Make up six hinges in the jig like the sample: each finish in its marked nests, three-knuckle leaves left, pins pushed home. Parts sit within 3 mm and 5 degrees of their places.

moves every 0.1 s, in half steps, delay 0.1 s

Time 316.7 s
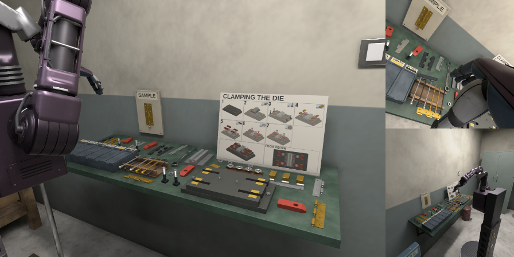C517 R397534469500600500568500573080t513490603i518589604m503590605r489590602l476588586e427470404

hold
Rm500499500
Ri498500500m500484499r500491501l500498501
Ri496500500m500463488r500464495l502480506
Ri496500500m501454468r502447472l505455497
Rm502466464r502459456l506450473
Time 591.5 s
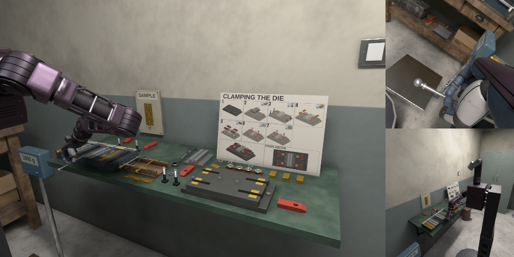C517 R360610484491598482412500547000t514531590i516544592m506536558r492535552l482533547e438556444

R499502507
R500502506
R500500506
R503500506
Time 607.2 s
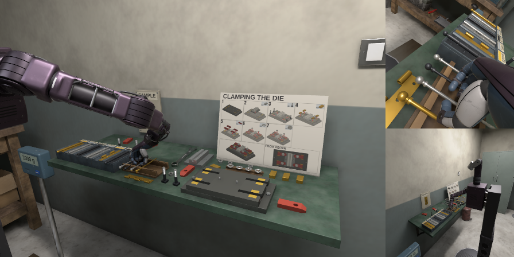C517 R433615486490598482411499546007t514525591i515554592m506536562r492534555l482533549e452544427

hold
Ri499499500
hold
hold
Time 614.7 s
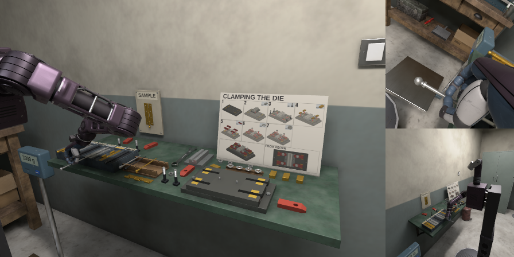C517 R361612487488597478413500548000t514531590i516544592m506536558r491535552l482533547e437556445

R499500504
R503500508
R506500514
R508498518
R511498524
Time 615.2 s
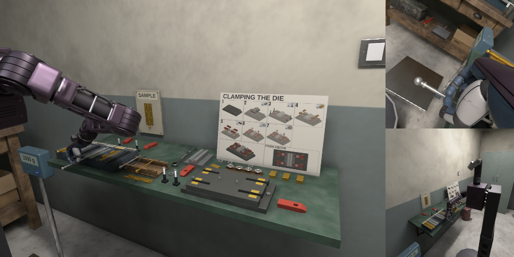C517 R362612489488597478413500548000t514531590i516544592m506536558r491535552l482533547e437556446

R514500526e501488514
R515500528
R515500530
R514498529
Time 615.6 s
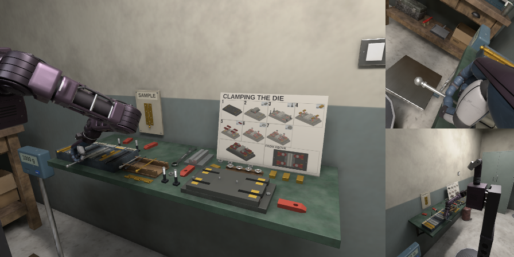C517 R365612494488597478413500548000t514531590i516544592m506536558r491535552l482533547e437554448

R512498525
R509498519
R508500515
R503500511
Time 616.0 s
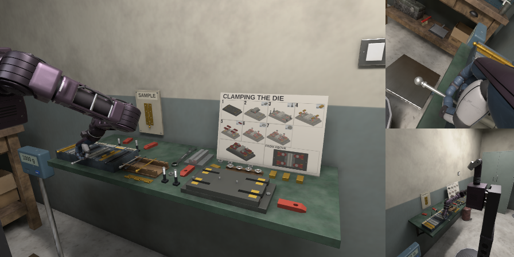C517 R367611498488597478413500548000t514531590i516544592m506536558r491535552l482533547e436554450

hold
hold
hold
Rt501501500
Rt500501500i500499499
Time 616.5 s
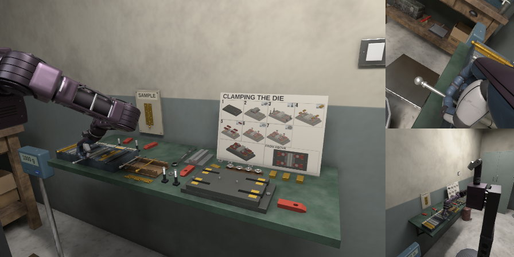C517 R368611500488597478413500548000t514531590i516544592m506536558r491535552l482533547e436553451

R499500499t500499500i500501500
Rt500498500i500502500
hold
Rt500500499i499504500m500500501r500500501l500500501
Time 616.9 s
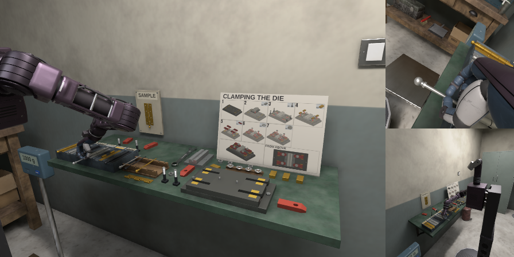C517 R368611499488597478413500549000t514530591i516544592m506536558r491535552l482533547e436553451

R497498500t500502500m500500503r500500502
R497494497t500502500i500502500r500499502l500500501
R494486495r500500502l500500501
R492482488m500500502l500500501
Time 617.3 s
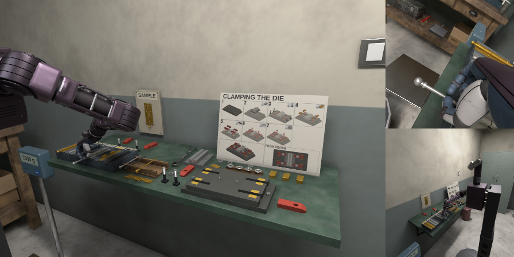C517 R368611499488597478413500548000t514531591i515548592m506536560r491534553l482533548e436553451

R486482479501500499500r500500501l500500501
R479488464504500498500l500500501
R471494449506500497500
R468504441506500497500r500500501
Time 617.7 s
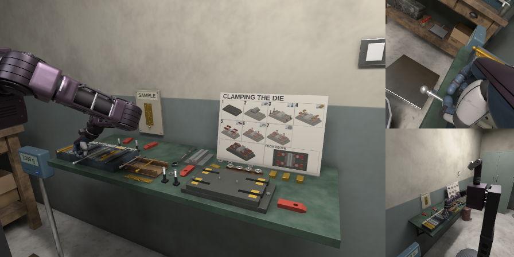C517 R366608496488597479413500549000t514531591i516548592m506536562r491534555l482533549e437553449

R469510445506500497500l501500501
R479520464
R489524485501498499500
R499520501
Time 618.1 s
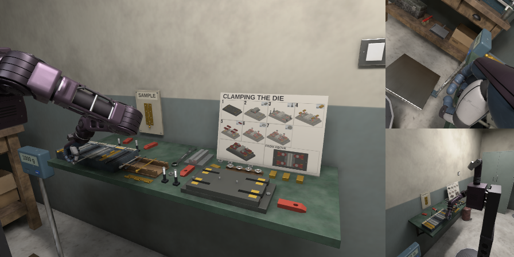C517 R361610486490598483413500549000t514531591i516548592m506536562r491534556l482533550e438555445

R505510513
R508502518
R509500522
R513500528
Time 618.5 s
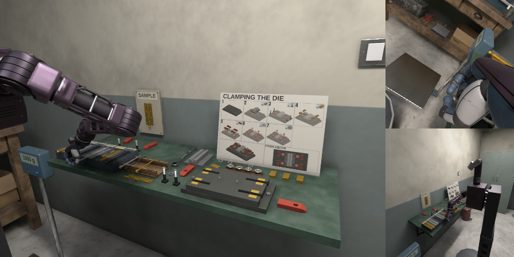C517 R362612487491598483412500548000t514531591i516548592m506536562r491534556l482533550e438556445

R516500533
R520500537
R521500539
R517500535
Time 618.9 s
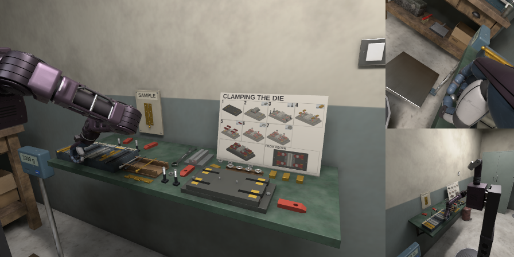C517 R365612493490598483412500548000t515531591i516548592m506536562r491534556l482533550e437555448

R513500528e498490514
R508500518
R506500514
R502500510
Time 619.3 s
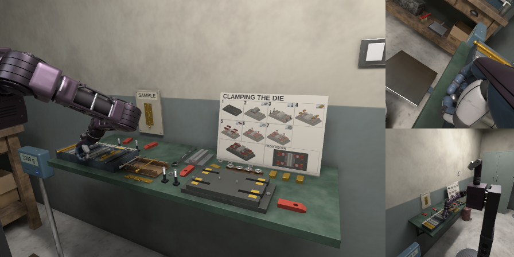C517 R368612499490598483412500548000t515531591i516548592m506536562r491534556l482533550e437553450

R502498507
Rt500501499
R500500503
hold
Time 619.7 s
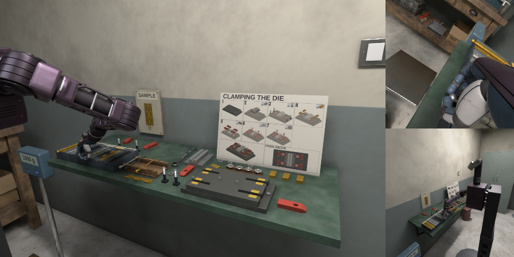C517 R369612500491598483412500548000t515530591i516548592m506536562r491534556l482533550e436553451

Ri500499499
Rt499502499
Rt498492500i498509499
Rt498490500i498511499
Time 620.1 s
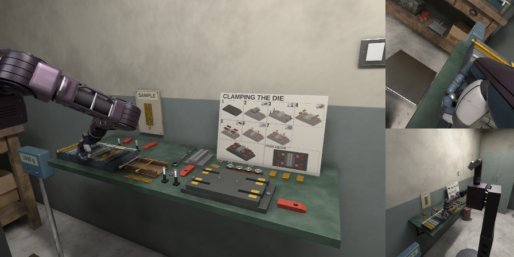C517 R369612500491598483412500548000t515531590i516548592m506536562r491534556l482533550e436553451

Rt499490501i499508500
Rt501497500i500502500
R496498496t501501500i500499501
R493494490
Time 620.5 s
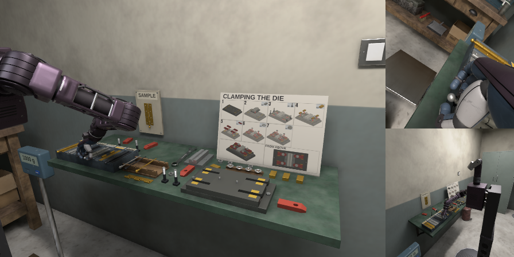C517 R369612501491598483412500548014t514521591i514558591m506536562r491534556l482533550e436553451

R494488486500502500500i500499500
R501480487
R516476485501510499500
R537478480501520499500
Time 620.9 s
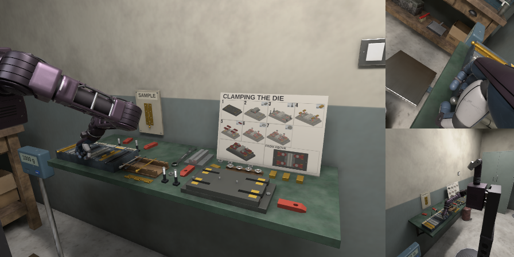C517 R368610499490598483413500549011t514522591i514557592m506536562r491534556l482533550e438552450

R557484468503534500500
R577490457503548500500
R587494450504558498500
R591496448506564497500
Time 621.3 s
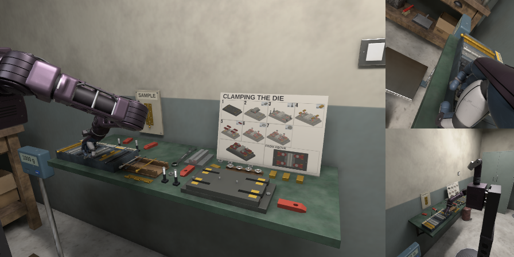C517 R379607494488598487424499565011t514522591i514557592m506536562r491534556l482533550e446549438

R591498448504566496500
R595500446504568496500
R597502448503566494500
R597502448503566494500
